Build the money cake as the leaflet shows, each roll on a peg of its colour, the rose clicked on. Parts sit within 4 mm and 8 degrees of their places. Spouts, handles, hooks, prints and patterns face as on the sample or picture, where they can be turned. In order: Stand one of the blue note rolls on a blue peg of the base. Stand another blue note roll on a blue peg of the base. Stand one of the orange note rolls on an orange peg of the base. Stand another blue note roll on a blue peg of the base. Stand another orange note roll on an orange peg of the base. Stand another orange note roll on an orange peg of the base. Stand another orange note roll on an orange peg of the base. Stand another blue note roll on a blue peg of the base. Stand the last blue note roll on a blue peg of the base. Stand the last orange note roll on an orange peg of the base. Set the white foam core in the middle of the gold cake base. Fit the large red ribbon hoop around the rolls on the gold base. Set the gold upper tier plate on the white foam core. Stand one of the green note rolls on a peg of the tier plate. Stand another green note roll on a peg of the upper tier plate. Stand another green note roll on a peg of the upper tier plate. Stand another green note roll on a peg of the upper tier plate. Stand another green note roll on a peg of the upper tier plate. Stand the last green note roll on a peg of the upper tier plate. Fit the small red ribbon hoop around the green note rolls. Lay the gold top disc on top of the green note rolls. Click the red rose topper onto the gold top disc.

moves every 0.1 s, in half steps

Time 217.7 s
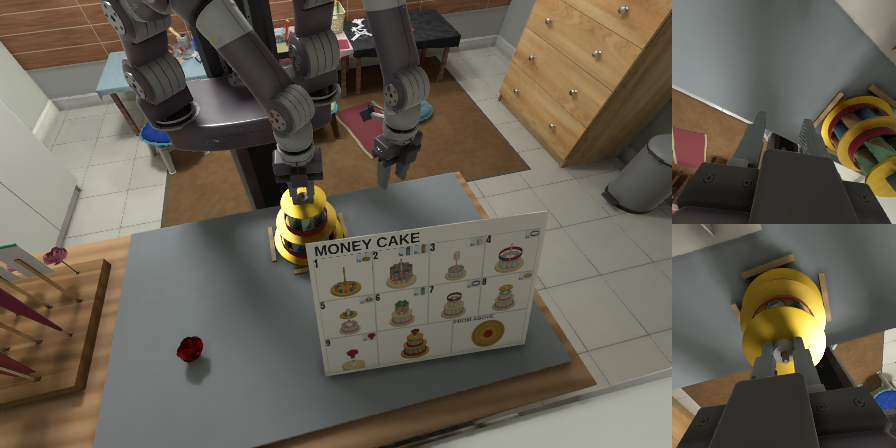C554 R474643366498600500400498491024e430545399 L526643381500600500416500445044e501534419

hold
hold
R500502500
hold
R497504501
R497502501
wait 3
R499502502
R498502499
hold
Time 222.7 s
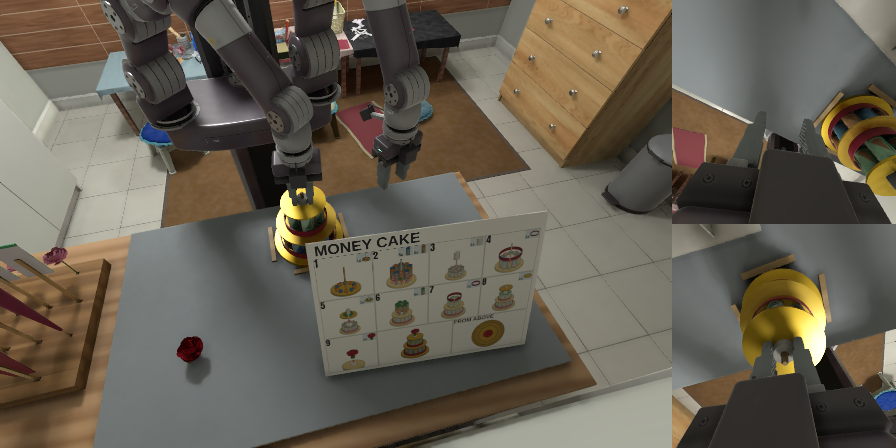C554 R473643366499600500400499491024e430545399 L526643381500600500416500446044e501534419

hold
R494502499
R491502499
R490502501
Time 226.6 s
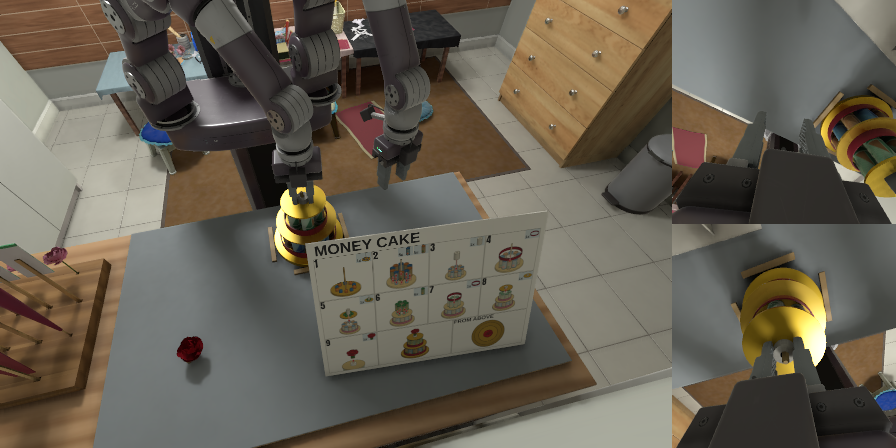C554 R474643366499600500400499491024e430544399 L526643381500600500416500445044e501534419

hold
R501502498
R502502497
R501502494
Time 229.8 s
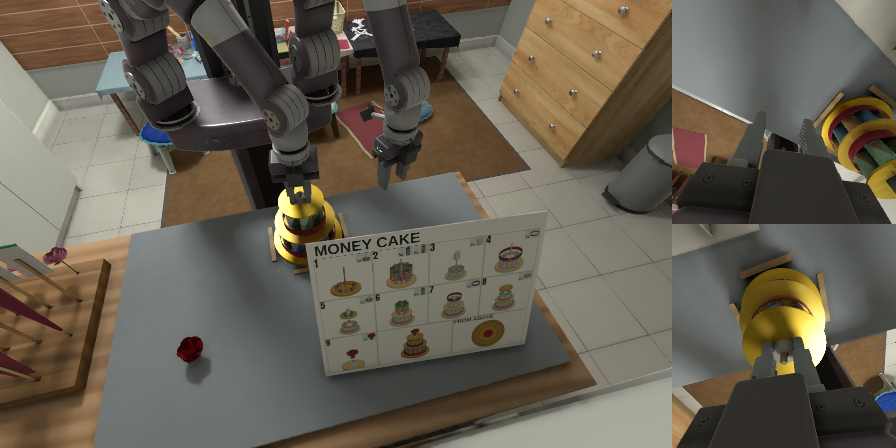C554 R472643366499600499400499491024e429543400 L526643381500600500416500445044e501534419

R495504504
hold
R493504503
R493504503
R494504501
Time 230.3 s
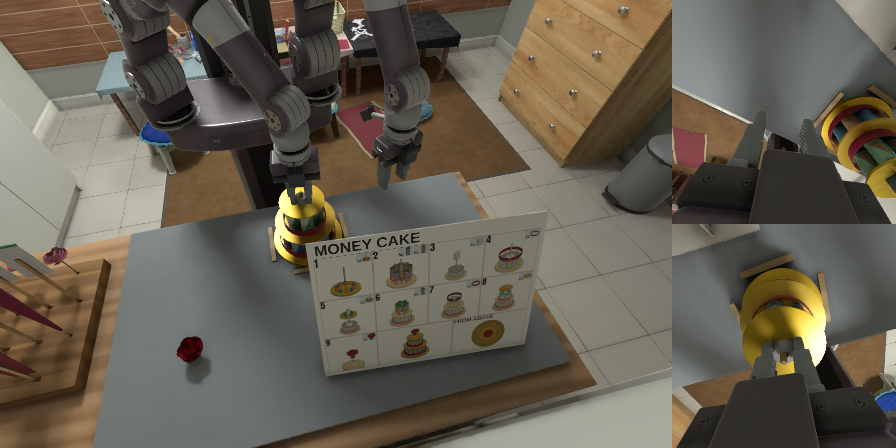C554 R473643366499600499400499491024e429544399 L526643381500600500416500445044e501534419

hold
hold
R496502502
R495498504502500501516
hold
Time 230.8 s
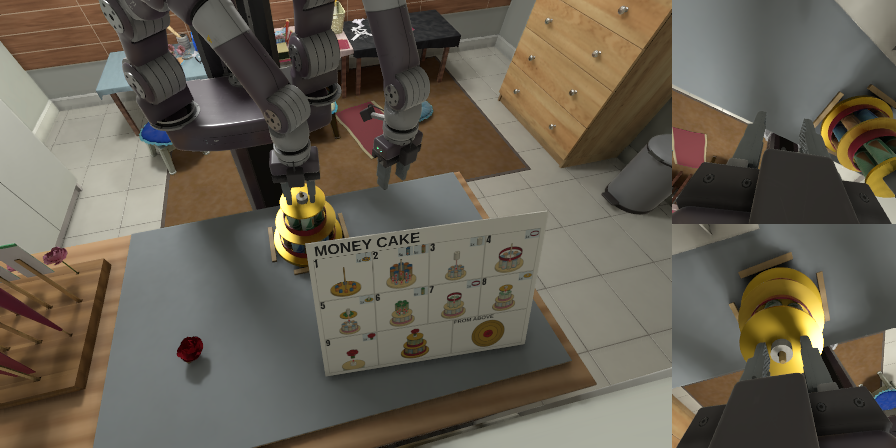C554 R472643367499600500400499491040e429544399 L526643381500600500416500446044e501534419

R497500501
R497500501
hold
R497496501
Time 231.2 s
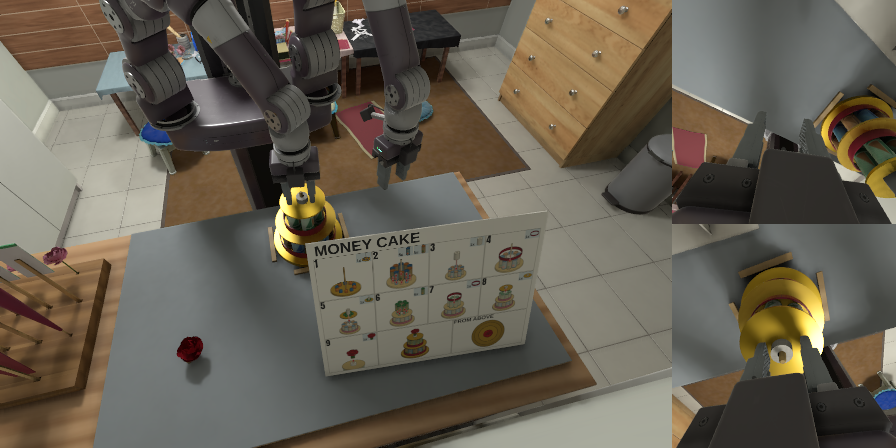C554 R472643366499600500400499491040e429544399 L526643381500600500416500445044e501534419

R497488501
R495472497498500499500
R487456490497498498524
R472452469495490497500
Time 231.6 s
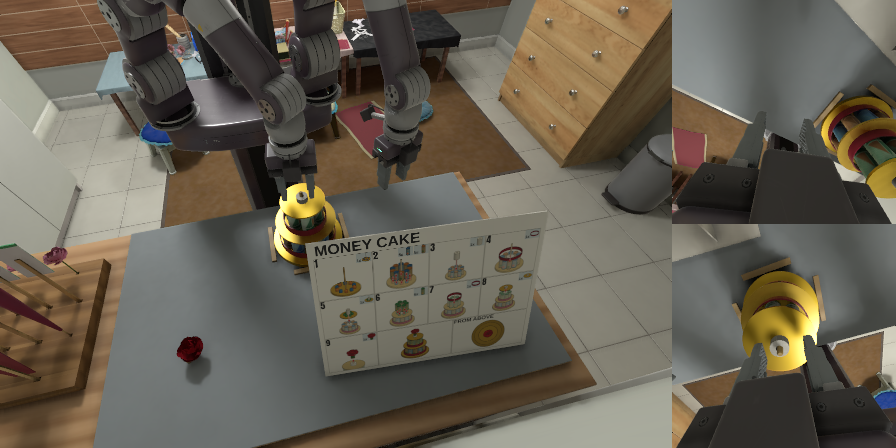C554 R471636364500600499401500490062e427541400 L527643381500600500416500445044e501534419

R454460446494484494500
R435474422489478491500
R422488405486474489500
R414504395483470490500
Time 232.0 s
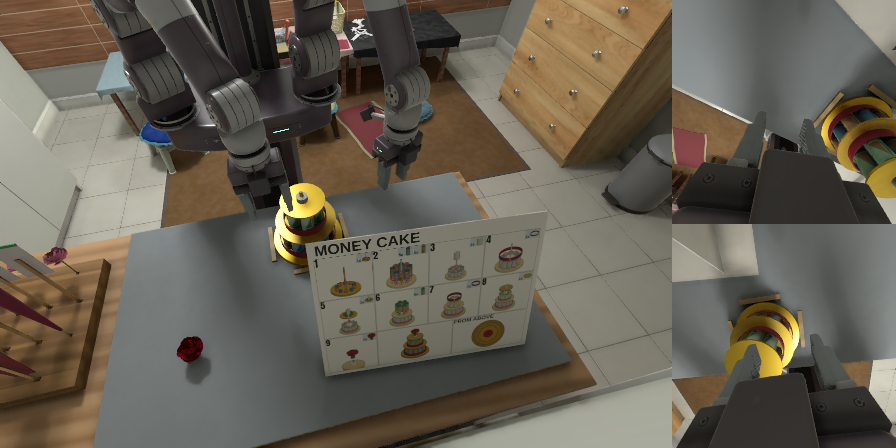C554 R457632347508599492404505473064e417538397 L526643381500600500416500445044e501534419

R412516392482470491500
R412536392480470490500
R412554392479470492500
R410568391478470494500
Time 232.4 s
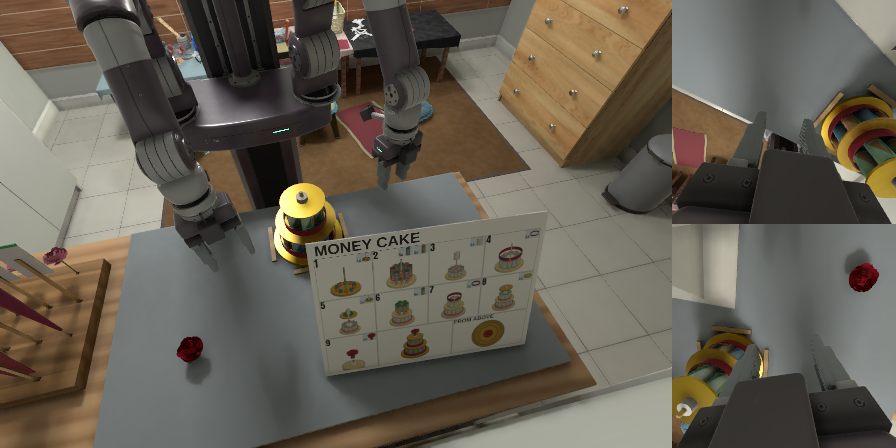C554 R440641324517597483413507451064e409542386 L526643381500600500416500445044e501534419

R413574390476470493500
R413578393476472493500
R415576398477474495500
R427566413479478496500
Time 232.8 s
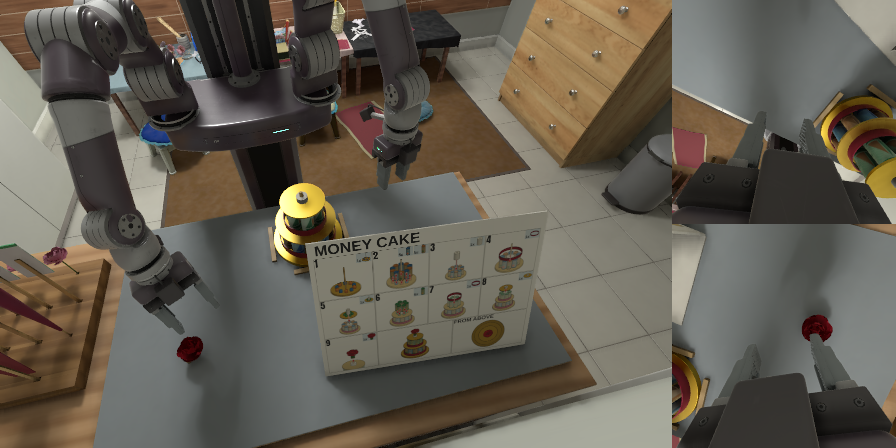C554 R425655304526593475424503435064e400557371 L526643381500600500416500445044e501534420

R445554433482482498500
R466534460487490499500
R484518481
R494504494496498500500
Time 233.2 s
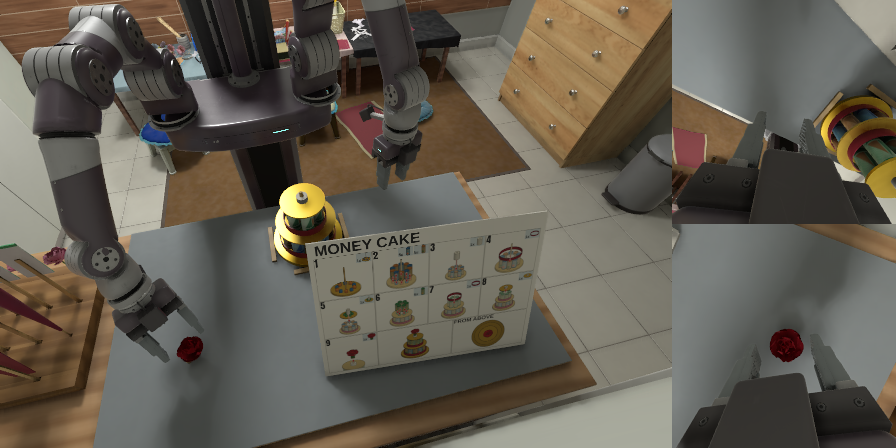C554 R416663294529591469430499429064e395567364 L526643381500600500416500445044e501534420

hold
hold
R499500502
R499502502
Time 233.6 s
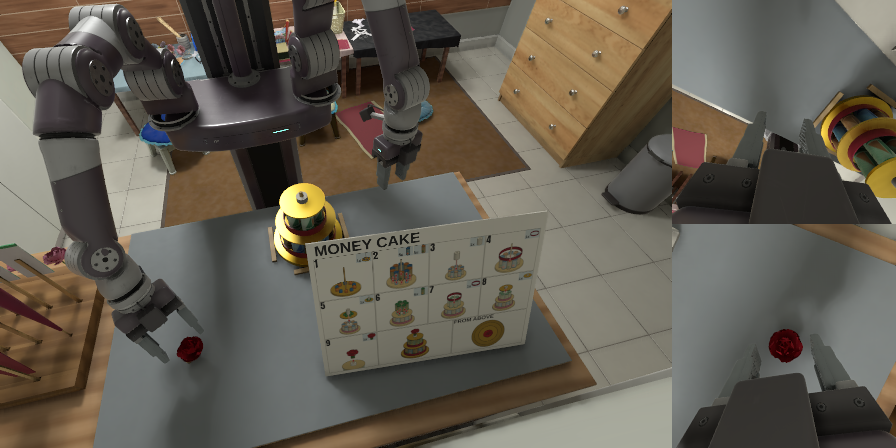C554 R416663294530590469430498428064e395567364 L526643381500600500416500446044e501534419

R500516500
R503532499
R504544498
R503548499498502499500
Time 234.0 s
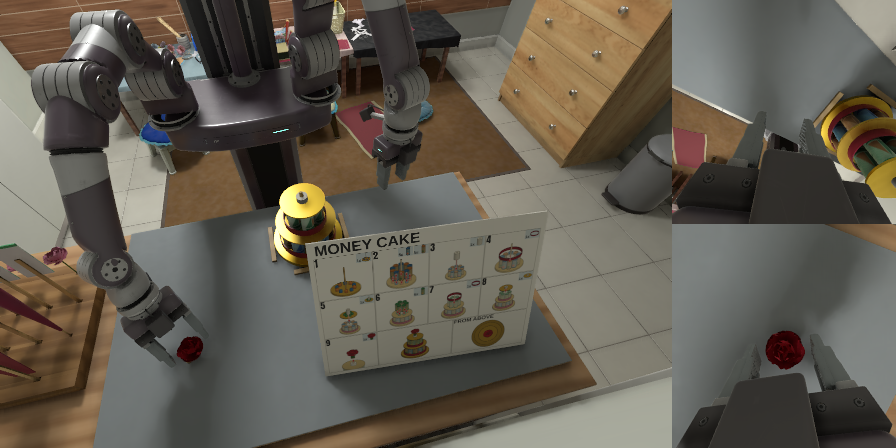C554 R417670293530590469430498428064e395572362 L526643381500600500416500445044e501534419

R500536500
R499520502
R499506502500500500500
hold
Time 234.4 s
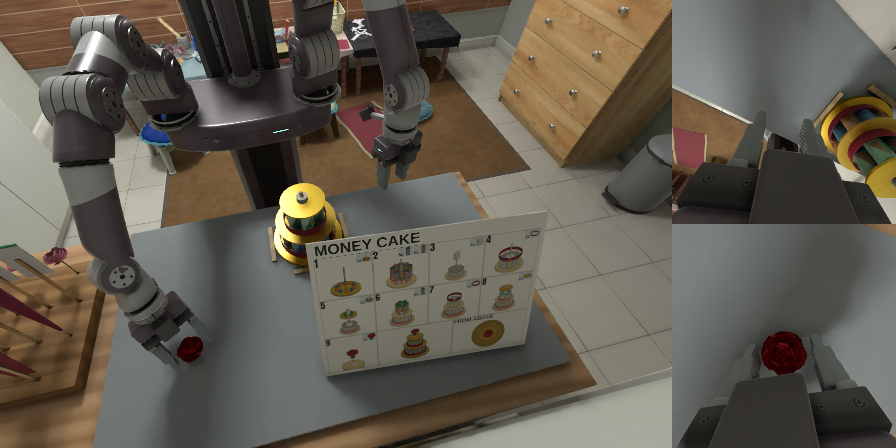C554 R417675293530590469430498429064e395576361 L526643381500600500416500445044e501534420

hold
R501498503500500500482
hold
hold
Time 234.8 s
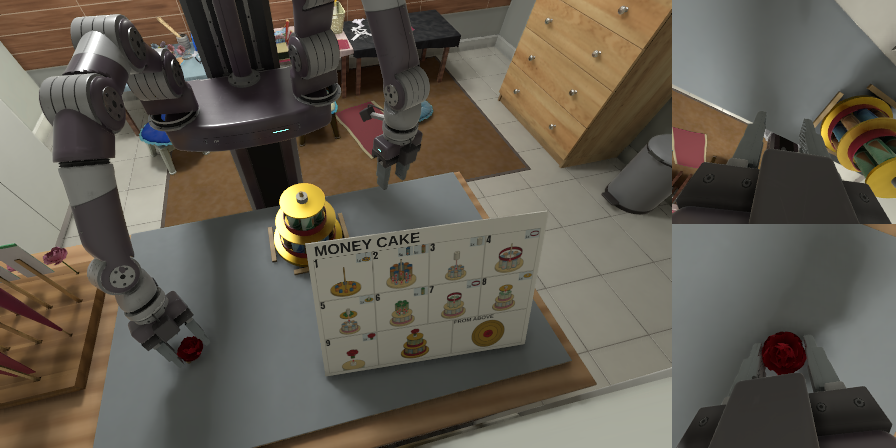C554 R417675293530590469430498429049e395576361 L526643381500600500416500445044e501534419

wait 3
R499498502500500500497
R499498502500500500496
R499498502500500500509
hold
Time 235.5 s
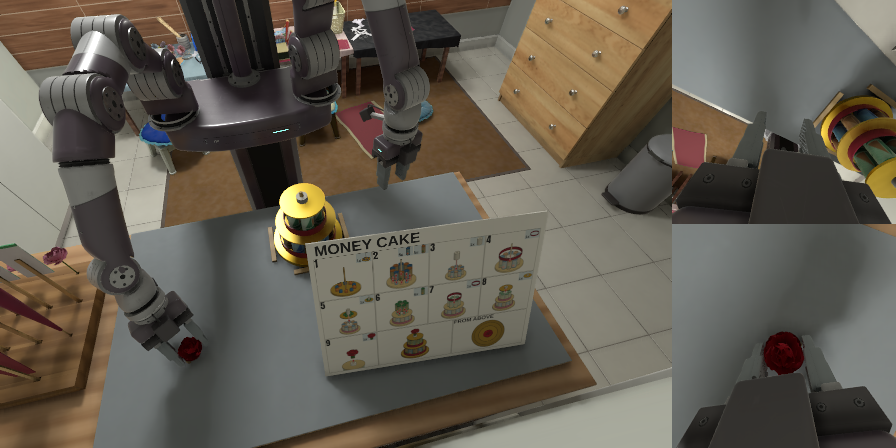C554 R417675293530590469430498429045e395576361 L526643381500600500416500445044e501534419

hold
hold
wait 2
R499490502 L498498499499504502500
R499480502 L498496496499512502500
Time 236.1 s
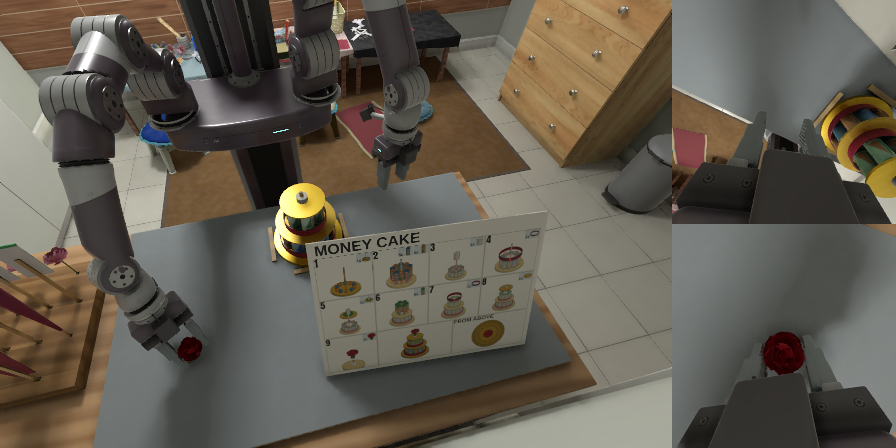C554 R417675293530590469430498429046e395575361 L526643381499600500416499446044e501534419

R502456504498500499497 L497490486495532504500
R509434508500500500509 L493486472490552508500
R526408518500502500490 L491482461486570510500
R544394527502506501500 L491478454482584510500
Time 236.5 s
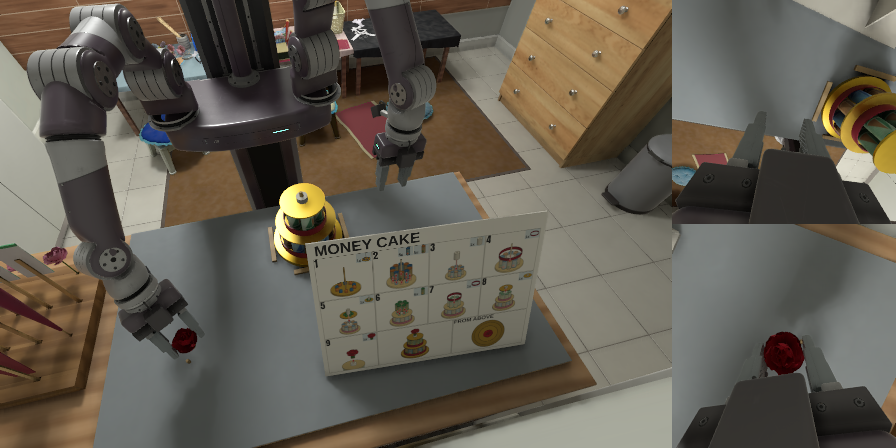C554 R418665294530590468430498429046e396565366 L525641376495600496404494472044e502535419

R567386539503510499500 L490476452478590510500
R585384552503512499500 L490476452475592510500
R593388562502514501505 L488476450472590507500
R595398568502514501500 L490478452469588504500
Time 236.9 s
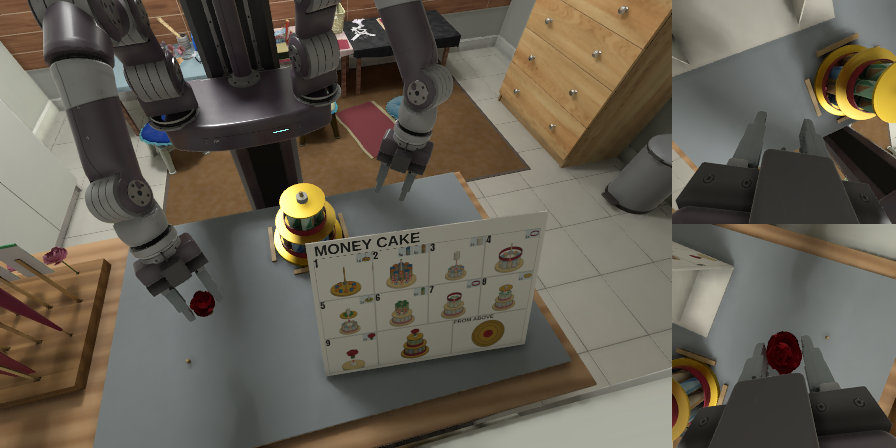C554 R436638305526590466423498436046e404547379 L523636364481597487411489545044e504536416

R590424572503514499500 L490480459470576503500
R584448577503514499500 L490482466476560501500
R576474582502514501500 L492488479483538501500
R570490588500516500500 L496494491490520501500
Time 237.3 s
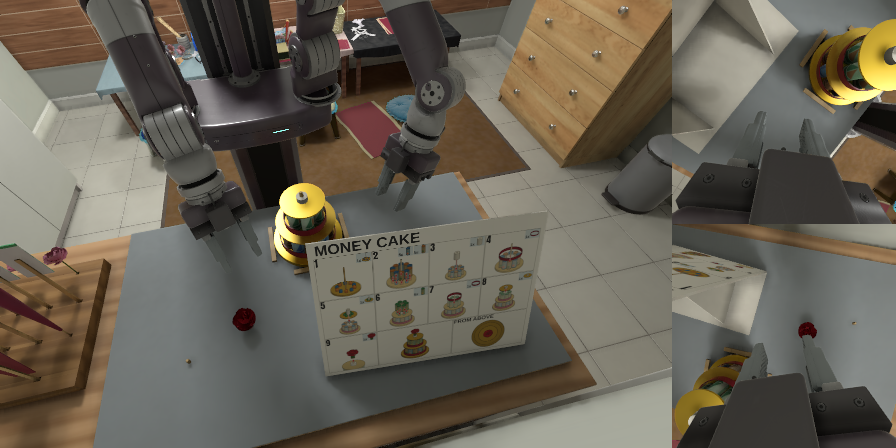C554 R451627318523590464418498443046e411538393 L522633357473595482438498579044e506538414

R562498594501516498500 L498496499496508500500
R556498600501516498500
R548500605500514500500
R544500607500514500500
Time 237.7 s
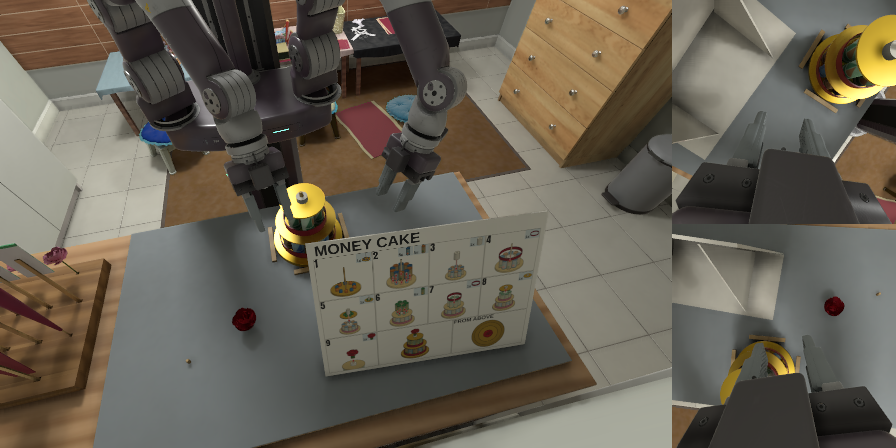C554 R465626341518590460411498454046e414535404 L522632356472594480443500582044e506538414

R539500609501514498500
R532500604501514498500
R523500589501512498500
R516500566502508501500
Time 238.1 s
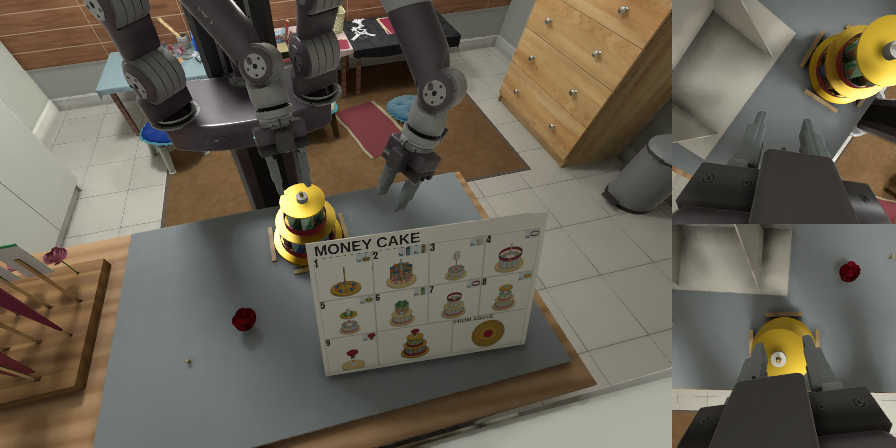C554 R472626362515589458407498464046e415534414 L522632356472594480443500582044e506538414

R510500541502504501500
R504500521
R499500509
L497498501
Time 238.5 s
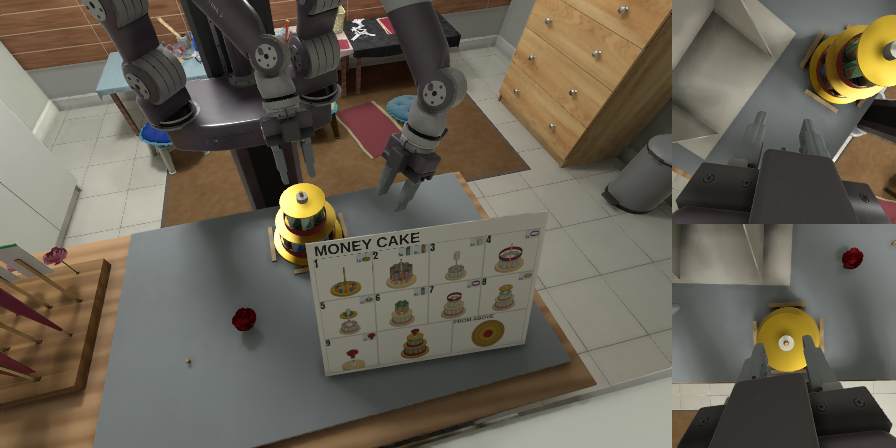C554 R473626367514590458406498465046e415534416 L522632356472594480443500582044e506538414

hold
R499498502
hold
hold
hold
L496498502
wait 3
R498498499
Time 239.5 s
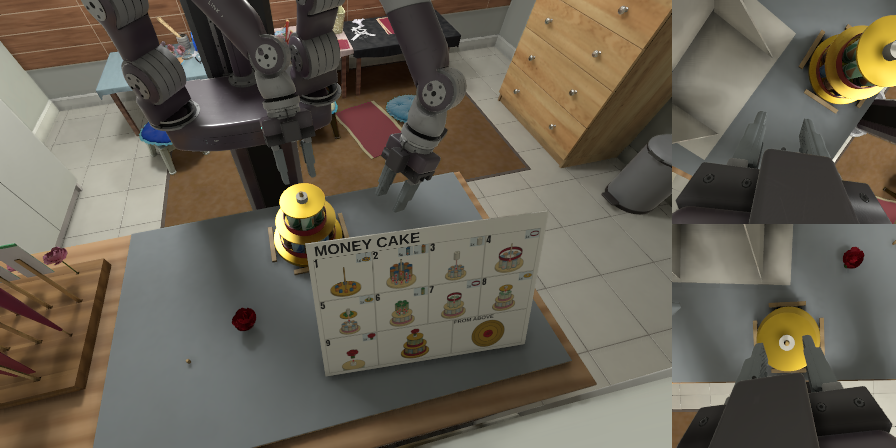C554 R474626367514590458406498465046e415534416 L521633356472594480443500582044e506538414

R497498493500498500518
R497498482502492501500 L497496501
R498498468503484502500
R500498451504476500500
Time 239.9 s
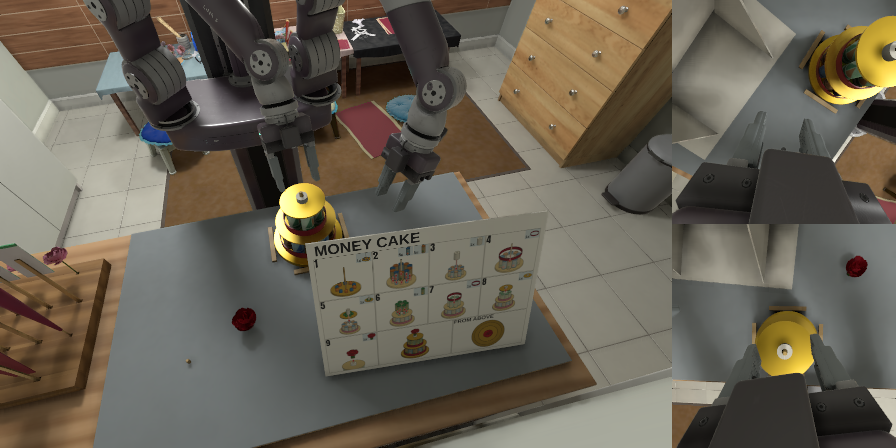C554 R474627362516591461409498458064e416534414 L521632356472594480443500582044e506538414

R499500436503470502500
R498500426503466502500
R495498424505464503500
R490496425503462502500
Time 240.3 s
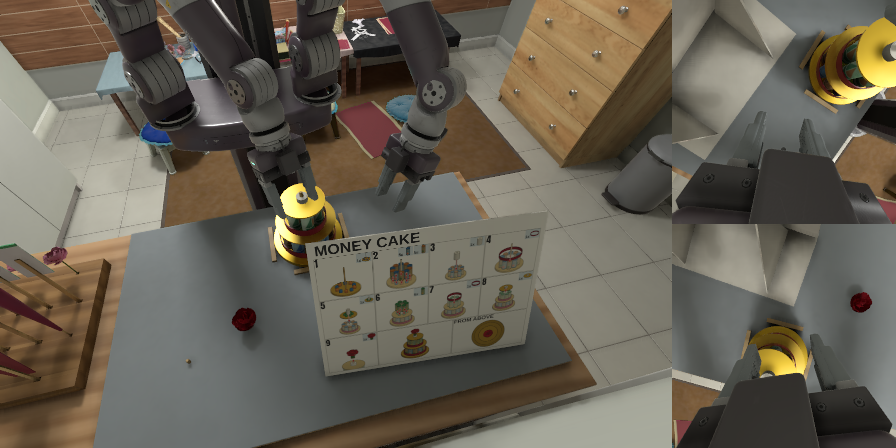C554 R474627348521593469420498439064e418536404 L521632356472594480443500582044e506538414

R484498427503460499500
R476498431501460498500
R473498434501460498500
R468498438499462497500
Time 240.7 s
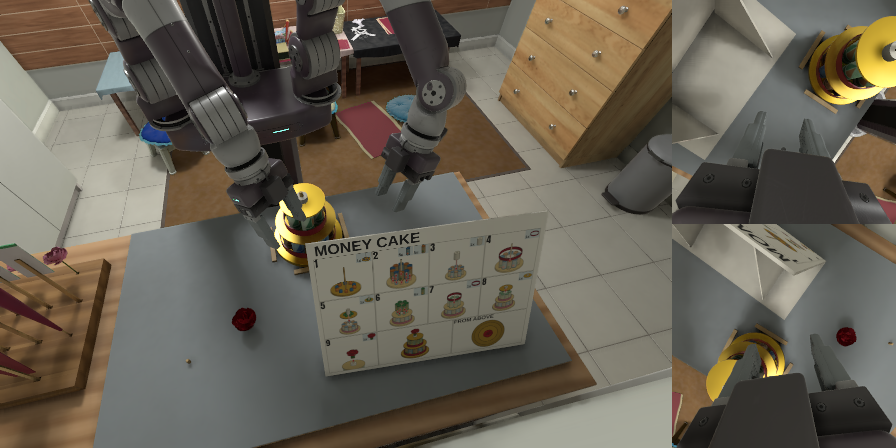C554 R469627331530593480444500417064e416539393 L521632356472594480443500582044e506538414

R461500441499462497500
R454510446499462497500
R447526449498462496500
R442554450496462495500
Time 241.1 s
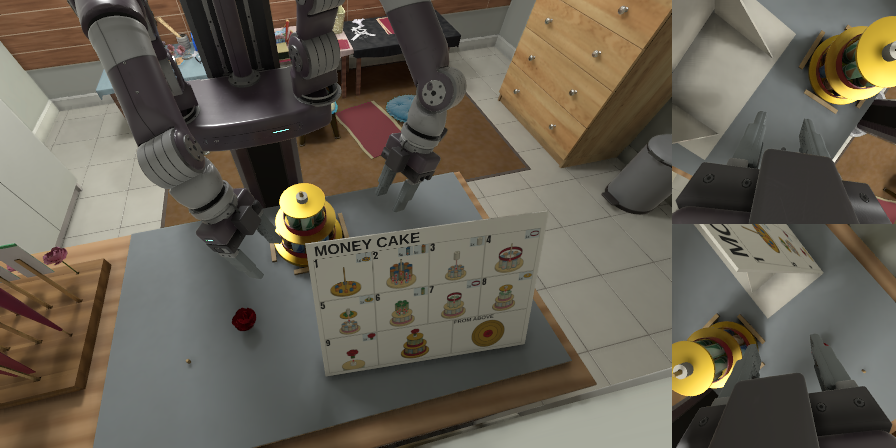C554 R460631319537592489468501405064e413545383 L521632356472594480443500582044e506538414

R438582452497462493500
R437602457495464492500
R439608462495468492500
R450598471496474495500
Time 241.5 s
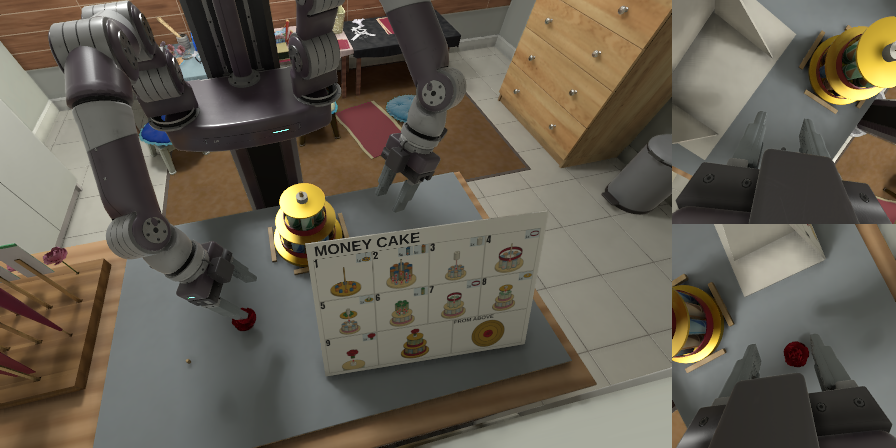C554 R447652310543590498493501400064e407560368 L521632356472594480443500582044e506538414

R462578481495482497500
R477550491497488498500
R489526495
hold
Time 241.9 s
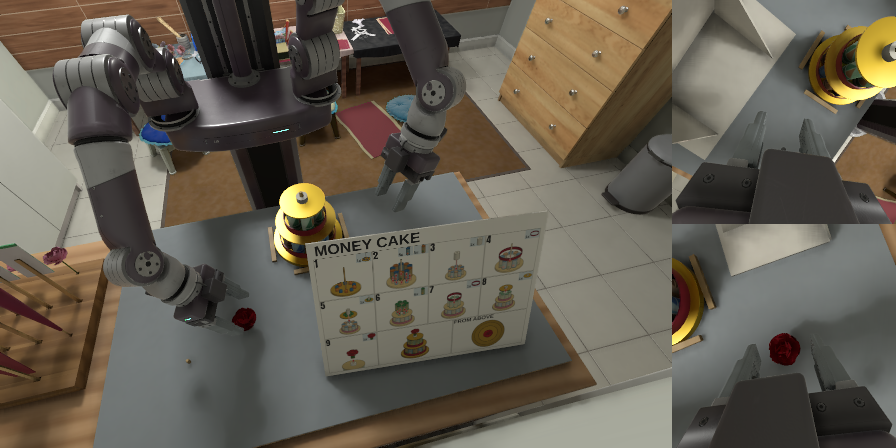C554 R443662308544590500501500400064e405570362 L521632356472594480443500582044e506538414

hold
hold
R497518505
R495538509
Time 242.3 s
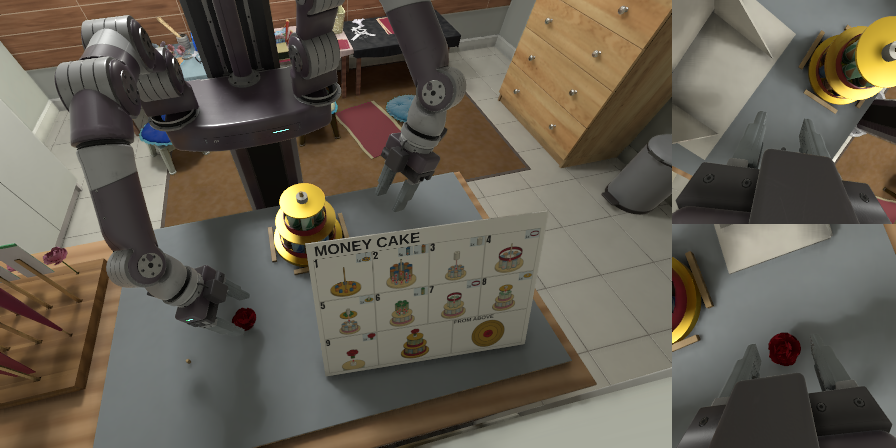C554 R443665308544590500501500400064e405570362 L521632356472594480443500582044e506538414

R496552507497498501500
R497554505
R498542503500500500500
R499524502
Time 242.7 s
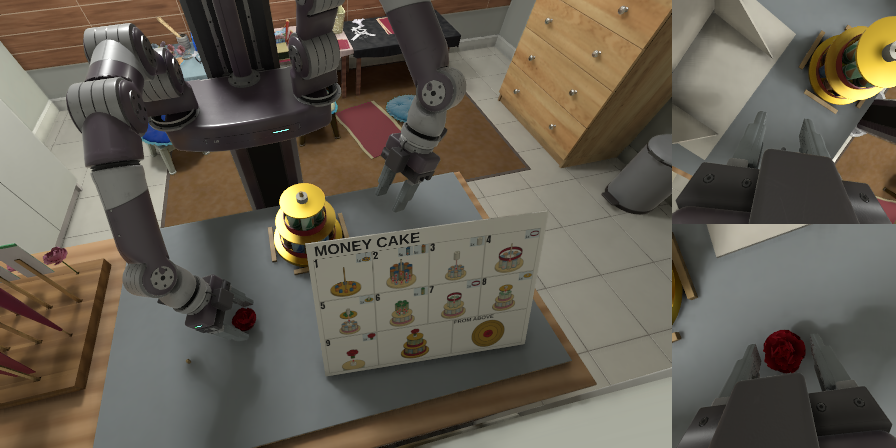C554 R442675308544590500501499400064e405577360 L521632356472594480443500582044e506538414

R499508502
hold
hold
R499496502500500500482
hold
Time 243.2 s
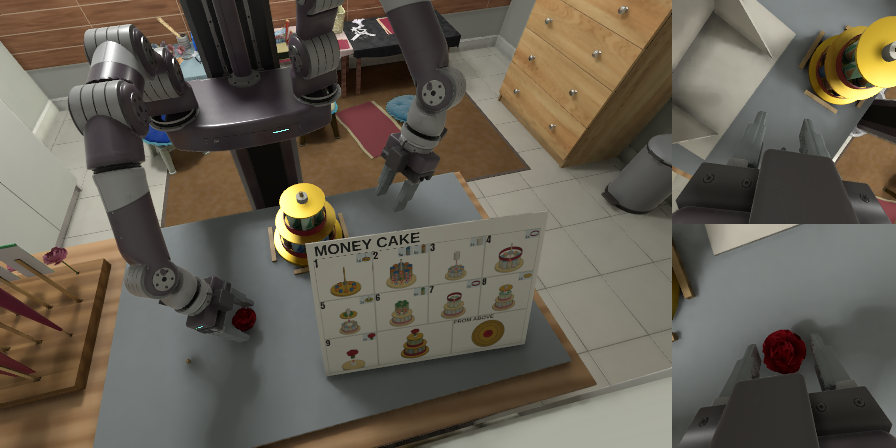C554 R442675309544590500501499400064e405578359 L521632356472594480443500582044e506538414

hold
hold
hold
R499498502498500499497
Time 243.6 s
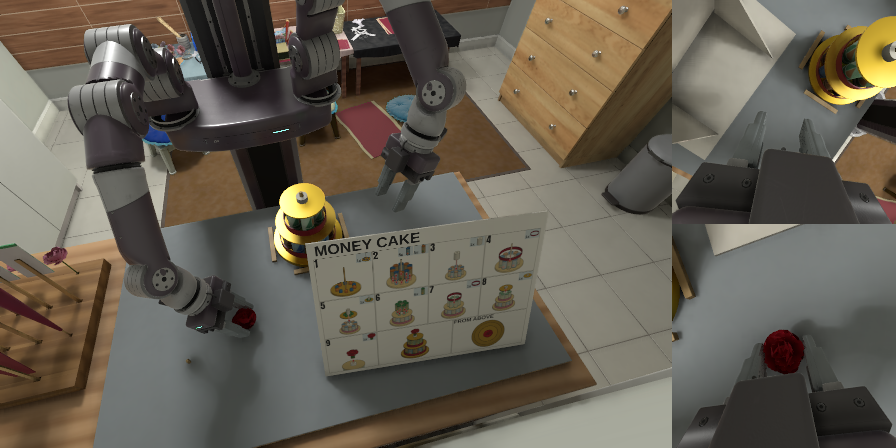C554 R442675309544590500501499400047e405578359 L521632356472594480443500582044e506538414

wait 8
R499498502
hold
R499496502
hold
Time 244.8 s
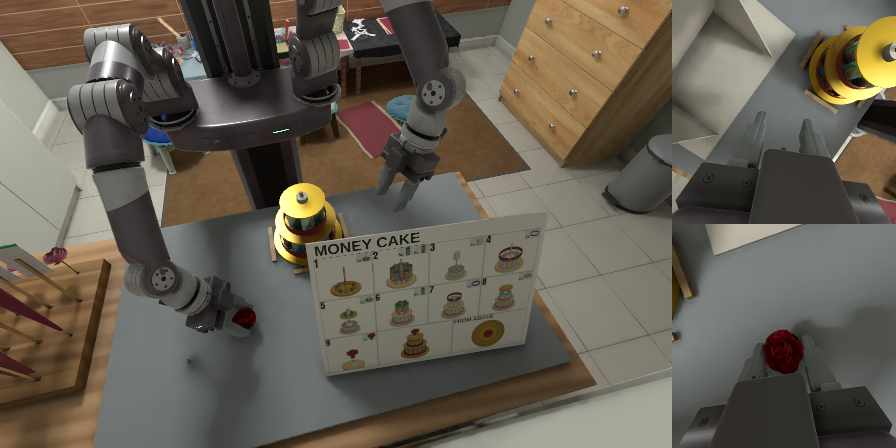C554 R442675308544590499501499400045e405578360 L521632356472594480443500582044e506538414

R499494502
R499494502
R499494502
R499494502
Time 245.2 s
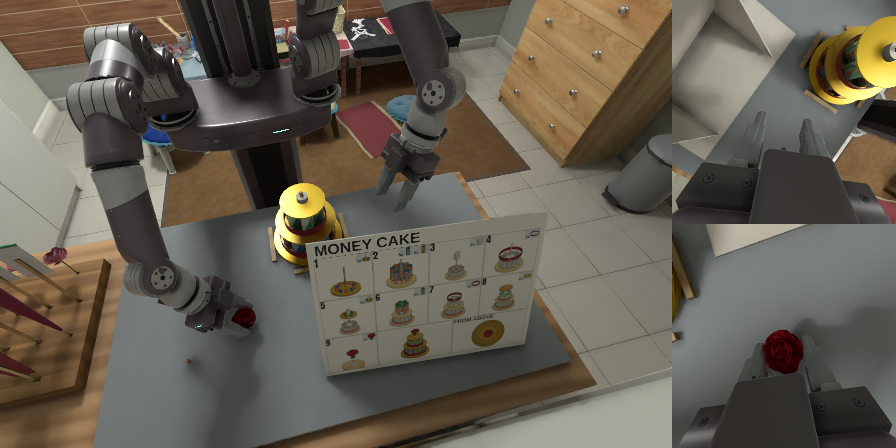C554 R442674308544590499501499400045e405577360 L521632356472594480443500582044e506538414

R499492502
R499492502
R499494502
hold
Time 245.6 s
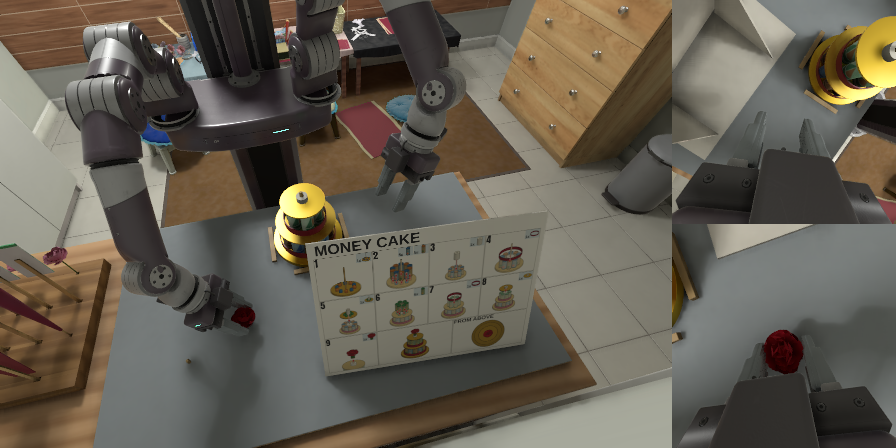C554 R442673309544590499501499400045e405577360 L521632356472594480443500582044e506538414

hold
R499494502
R499490502
R501484503
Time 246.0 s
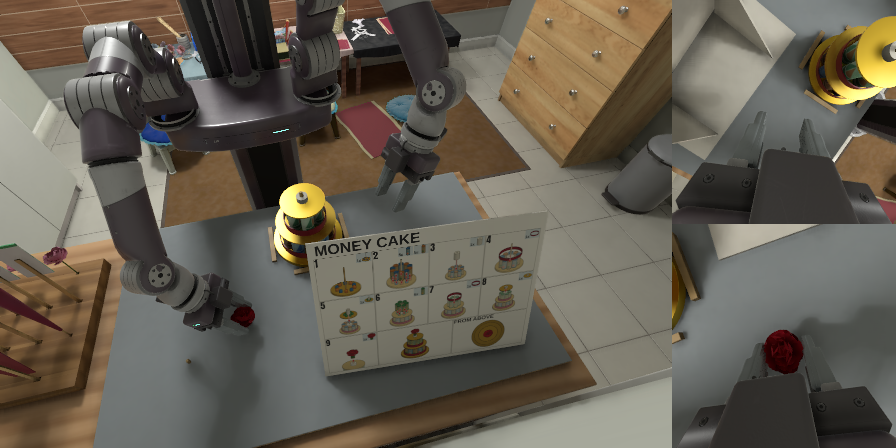C554 R442672309544590499501499400045e405576360 L521632356472594480443500582044e506538414

R501476506
R502466508
R504456512
R510446522
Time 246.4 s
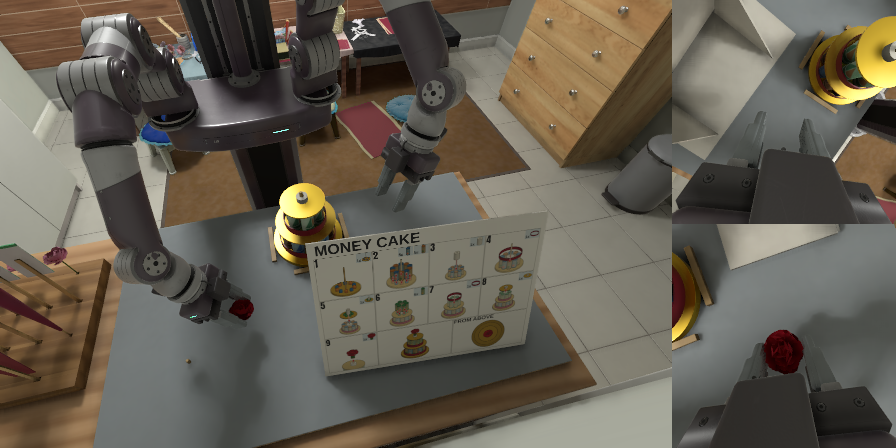C554 R443664310544590499501499400045e405570362 L521632356472594480443500582044e506538414

R517438534
R522432544
R527430552
R532428562
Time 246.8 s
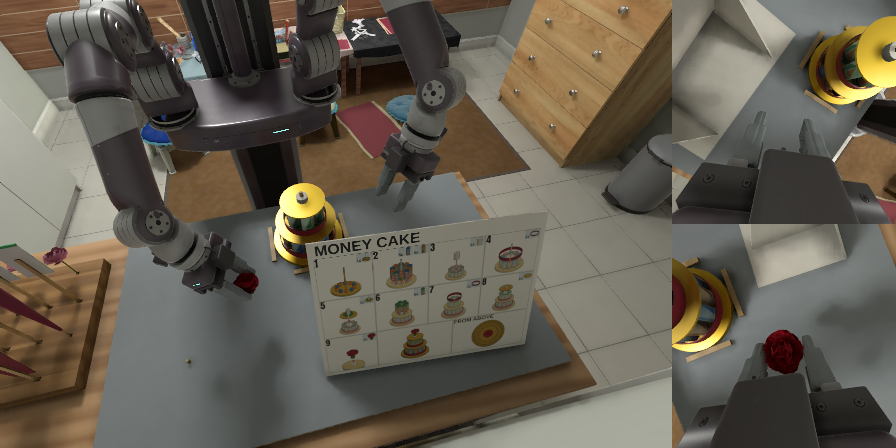C554 R447652318544590499501498400045e406558371 L521632356472594480443500582044e506538414

R536428571
R538430575
R540432576
R539436578
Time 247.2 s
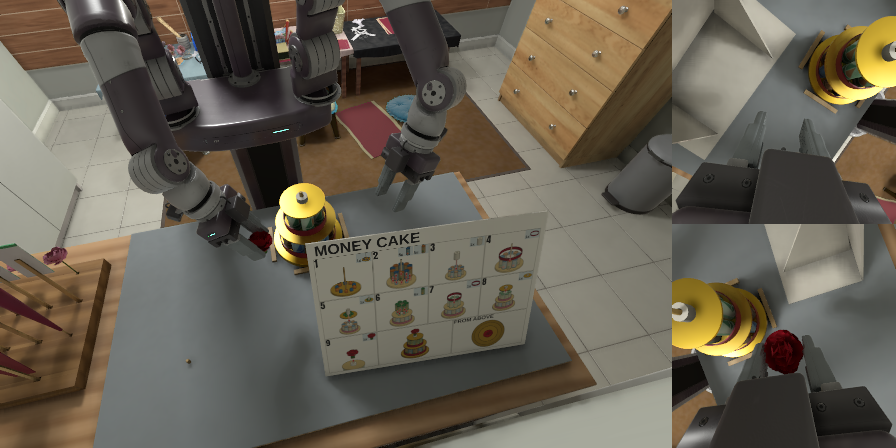C554 R456636335544590498501498400045e408545385 L521632356472594480443500582044e506538414

R539442578
R540456576504500500500
R540468576
R538478572
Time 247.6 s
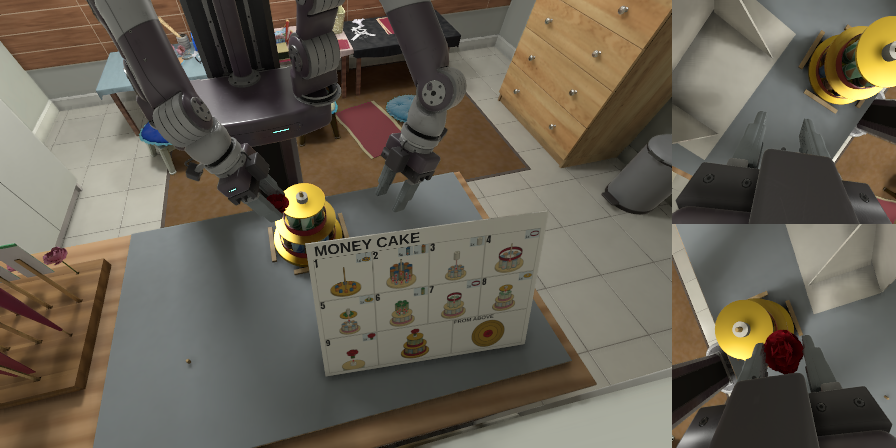C554 R465628351544590499500499400045e408537398 L521632356472594480443500582044e506538414

R534484570
R529490563
R526496553
R520498540
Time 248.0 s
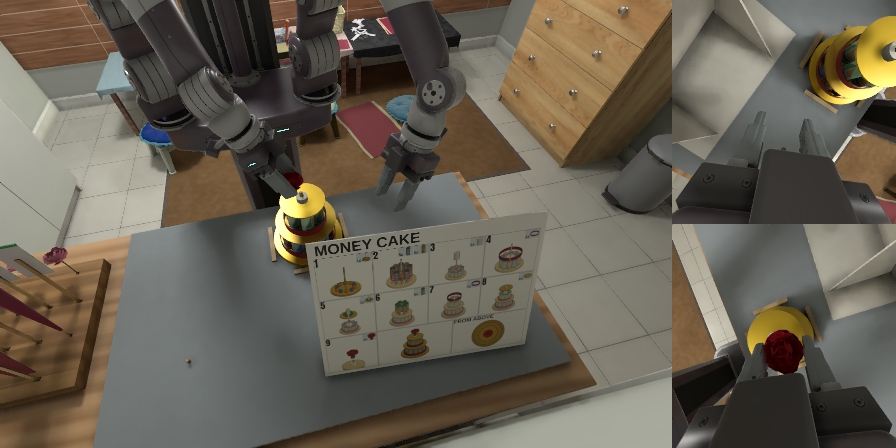C554 R470626362544590499500499400045e409534405 L521632356472594480443500582044e506538414

R514500530
R509498520
R503498514
R500498507
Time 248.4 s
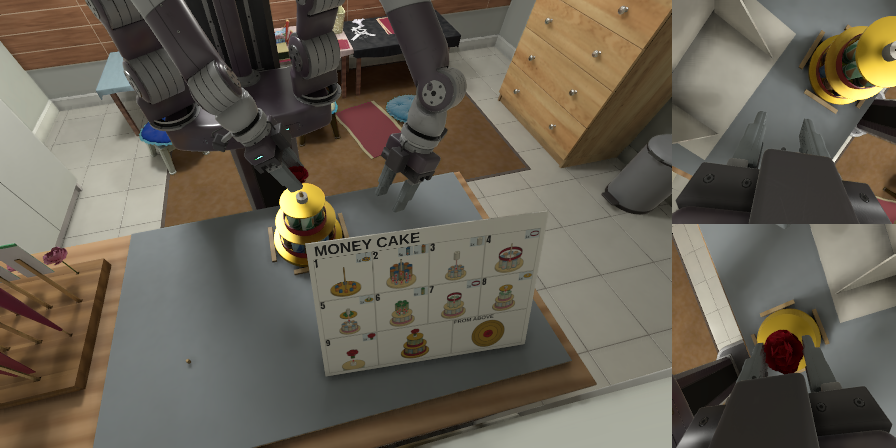C554 R473626367544590500501499400045e409533407 L521632356472594480443500582044e506538414

hold
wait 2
R497500501
R494506501499500502500
R492508502
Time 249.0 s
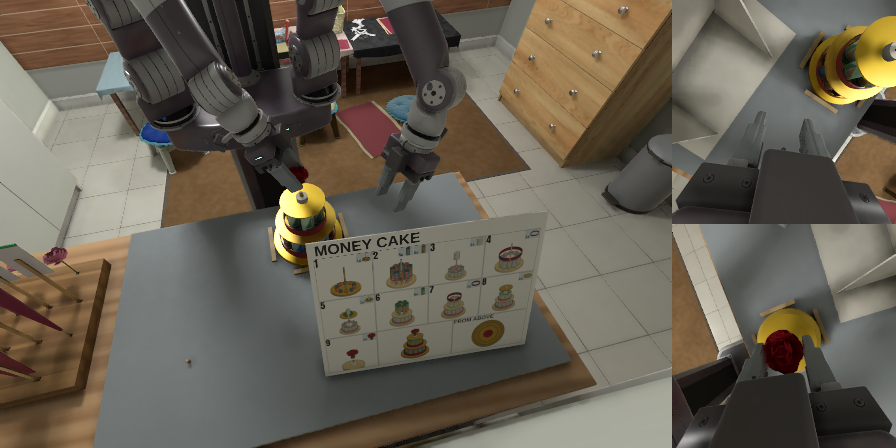C554 R472627367544590500501499400045e409534407 L521632356472594480443500582044e506538414

R493510503
R496510502502500501500
R499508502
R503506499
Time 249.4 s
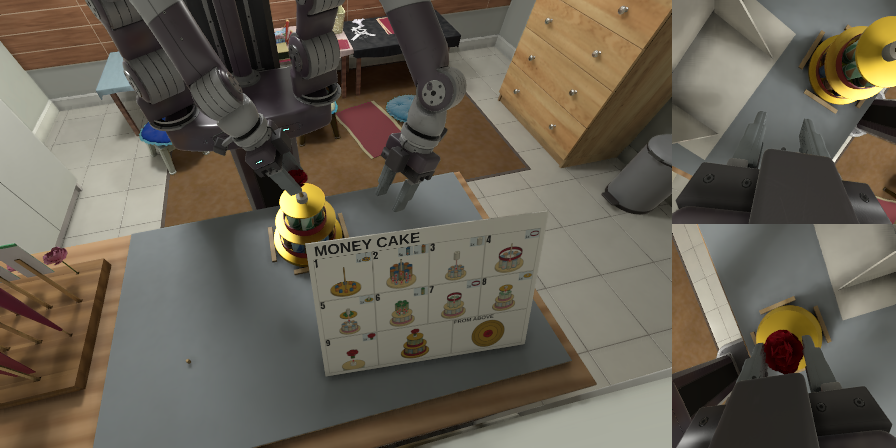C554 R472629367543590500501500400045e410534406 L521632356472594480443500582044e506538414

R507506500
R506506501
R506506501
R502508501
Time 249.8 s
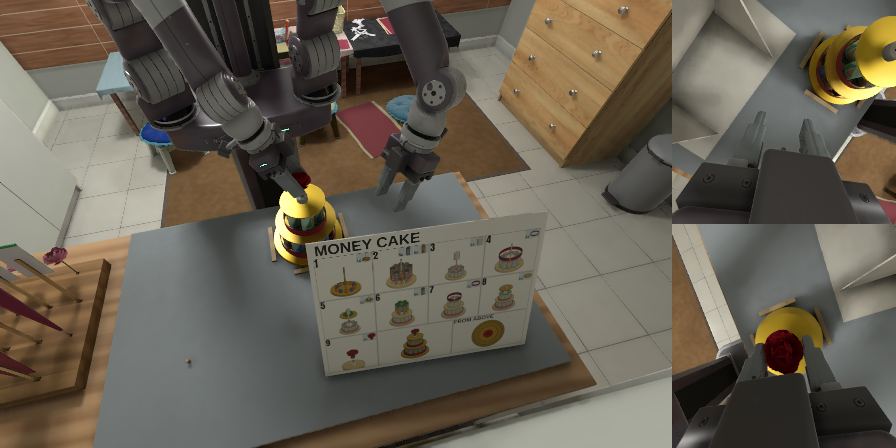C554 R474631367543590500501500400045e412535405 L521632356472594480443500582044e506538414

R497510501
R496510502
R497506501
hold
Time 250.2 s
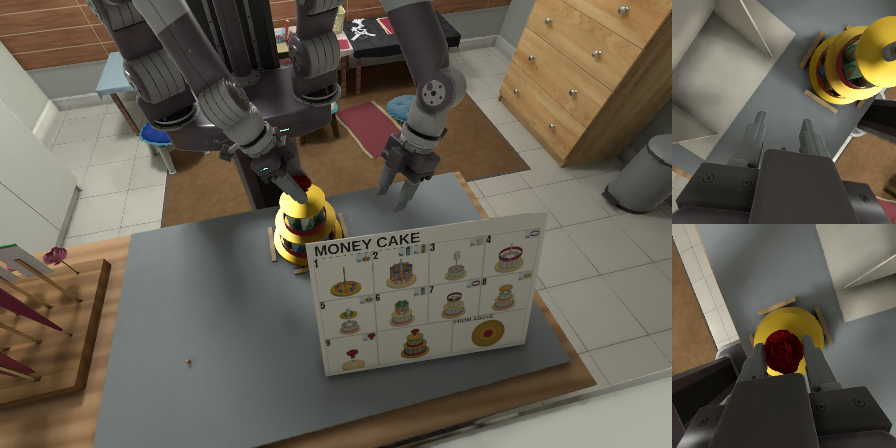C554 R474633367543590500501500400045e412536404 L521632356472594480443500582044e506538414

hold
R497498501498500499515
hold
hold
